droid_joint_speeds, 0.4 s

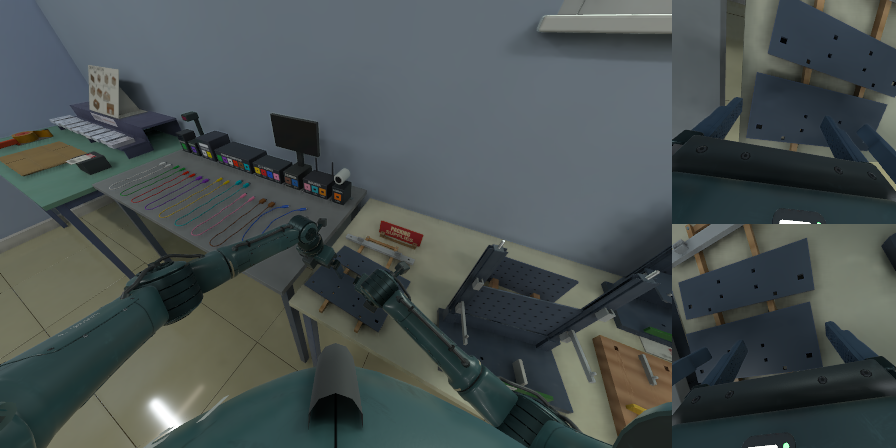R joints 16 13 -41 98 -2 -88 77, 457 -119 47, 42 -14 -90, -57 -81 -13, 110. L joints 57 11 -75 55 64 -62 7, 564 33 46, 14 -26 -96, -56 -82 13, 110. Torso joints 496. Base. Head 0 42. Camera 113 0 642, 74 0 -67, 0 -100 0

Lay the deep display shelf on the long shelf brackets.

[-0.03, -0.04, -0.03, -0.21, -0.06, 0.20, 0.04, 0.00, -0.08, -0.12, 0.00, -0.27, -0.01, 0.13, -0.14, 0.00, 0.000, 0.000, 0.000, 0.000, 0.00, 0.00]
